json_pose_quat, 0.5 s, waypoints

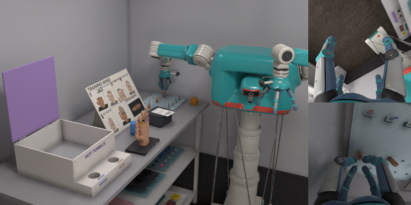R -319 -615 73, 2 -1 -100, 77 -64 2, 21, tips 0 -17 123, 17 0 123, 0 17 123, -17 0 123. L 488 147 349, 0 0 -100, 0 -100 0, 126, tips 0 73 123, 73 0 123, 0 -73 123, -73 0 123. Base. Camera 2021 205 921, -87 -33 -36, -36 93 0
{"right": {"position": [-0.319, -0.615, 0.073], "rotation": [0.009, 0.904, 0.427, 0.005], "gripper": 0.021, "thumb": [0.000, -0.017, 0.123], "index": [0.017, 0.000, 0.123], "middle": [0.000, 0.017, 0.123], "ring": [-0.017, 0.000, 0.123]}, "left": {"position": [0.488, 0.147, 0.349], "rotation": [0.000, 1.000, 0.000, -0.001], "gripper": 0.126, "thumb": [0.000, 0.073, 0.123], "index": [0.073, 0.000, 0.123], "middle": [0.000, -0.073, 0.123], "ring": [-0.073, 0.000, 0.123]}, "base": [0.000, 0.000, 0.000]}

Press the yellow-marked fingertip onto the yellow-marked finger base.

{"right": {"position": [-0.319, -0.613, 0.033], "rotation": [0.009, 0.902, 0.431, 0.005], "gripper": 0.028, "thumb": [0.000, -0.021, 0.123], "index": [0.020, 0.000, 0.123], "middle": [0.000, 0.020, 0.123], "ring": [-0.021, 0.000, 0.123]}}
